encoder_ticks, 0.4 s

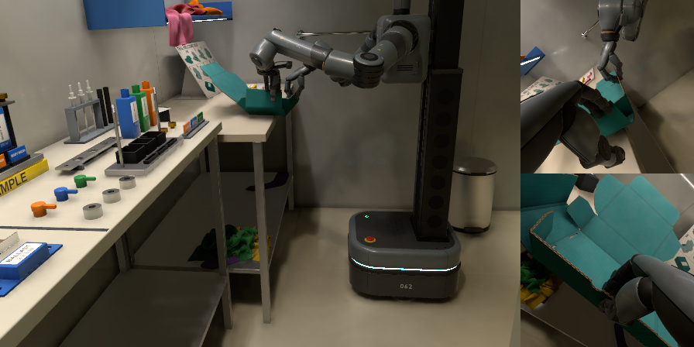R joints 34 35 -54 133 13 -102 72, 470 -32 848, 4 2 -100, 100 1 4, 0, tips 17 42 122, 24 56 124, 6 55 123, -13 54 120. L joints 32 69 -17 103 121 -78 -58, 521 221 906, 1 -27 -96, -1 96 -27, 58, tips 17 -10 123, 27 -83 125, 6 -87 125, -16 -84 121. Torso joints 541. Base. Camera 284 1885 1187, 17 -93 -33, -99 -16 -5
2434,2451,1436,3558,2199,892,2866,0,17,42,122,24,56,124,6,55,123,-13,54,120,2406,2831,1851,3225,3430,1160,1386,58,17,-10,123,27,-83,125,6,-87,125,-16,-84,121,541,0,0,2048

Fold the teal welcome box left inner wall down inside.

2466,2401,1505,3491,2332,838,2839,0,22,74,103,22,35,113,6,45,118,-13,48,118,2477,2798,1807,3289,3373,1195,1503,59,17,-10,123,27,-83,125,6,-87,125,-16,-84,121,540,0,0,2048
